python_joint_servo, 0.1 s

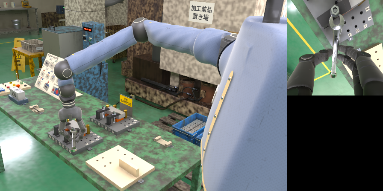R joints 93 47 -115 91 -70 3 -70, 778 -404 84, -6 -2 -100, -92 -39 6, 12, tips 0 -18 176, 15 17 178, -15 16 178. Torso joints 840. Base. Camera 255 731 825, 14 -91 -38, -99 -17 4
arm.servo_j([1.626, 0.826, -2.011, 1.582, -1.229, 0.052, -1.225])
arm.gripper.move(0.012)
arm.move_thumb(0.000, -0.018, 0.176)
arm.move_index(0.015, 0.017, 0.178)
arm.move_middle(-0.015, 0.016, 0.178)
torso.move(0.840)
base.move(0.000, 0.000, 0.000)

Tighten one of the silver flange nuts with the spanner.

arm.servo_j([1.628, 0.827, -2.011, 1.578, -1.230, 0.054, -1.232])
arm.gripper.move(0.001)
arm.move_thumb(0.000, -0.004, 0.170)
arm.move_index(0.015, 0.006, 0.173)
arm.move_middle(-0.015, 0.004, 0.173)
